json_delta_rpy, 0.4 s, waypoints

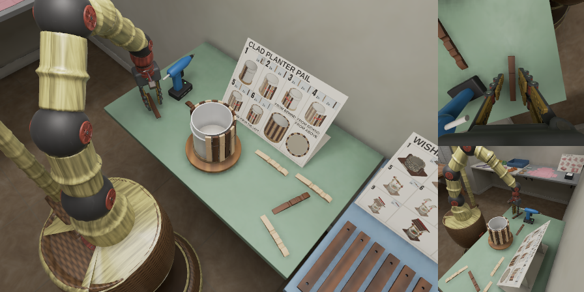R 449 299 54, -1 0 -100, -94 34 1, 37. Base. Camera 23 -472 1001, 40 38 -83, 69 -72 0

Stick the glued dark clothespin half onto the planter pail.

{"arm": {"position": {"x": -1.8, "y": -1.3, "z": -1.3}, "rotation": {"roll": 0.0, "pitch": -0.3, "yaw": 0.0}}, "base": {"forward": 0.0, "left": -0.1, "turn_left": 0.0}}
